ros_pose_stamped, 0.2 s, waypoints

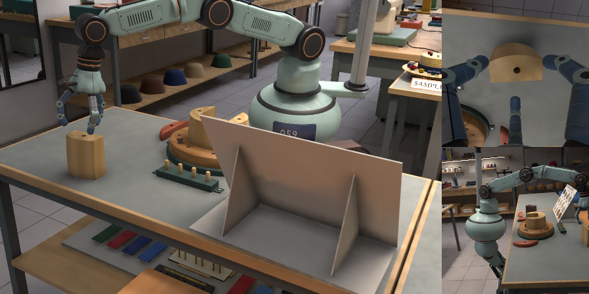R 458 -572 152, 11 -13 -99, -74 -68 1, 83, tips 0 -49 146, 43 25 146, -43 25 147. Base. Camera 1563 -50 591, -91 -12 -39, -14 99 2
pose: {position: {x: 0.4581, y: -0.5718, z: 0.1519}, orientation: {x: 0.912, y: -0.400, z: 0.076, w: 0.039}}
gripper: {position: 0.0829}
thumb: {thumb_x: 0.0000, thumb_y: -0.0491, thumb_z: 0.1462}
index: {index_x: 0.0432, index_y: 0.0247, index_z: 0.1464}
middle: {middle_x: -0.0429, middle_y: 0.0245, middle_z: 0.1469}
base: {forward: 0.0000, left: 0.0000, turn_left: 0.000}

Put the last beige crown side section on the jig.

pose: {position: {x: 0.4601, y: -0.5733, z: 0.1479}, orientation: {x: 0.912, y: -0.400, z: 0.076, w: 0.039}}
gripper: {position: 0.0827}
index: {index_x: 0.0432, index_y: 0.0250, index_z: 0.1464}
middle: {middle_x: -0.0433, middle_y: 0.0245, middle_z: 0.1468}
base: {forward: 0.0001, left: 0.0000, turn_left: 0.000}
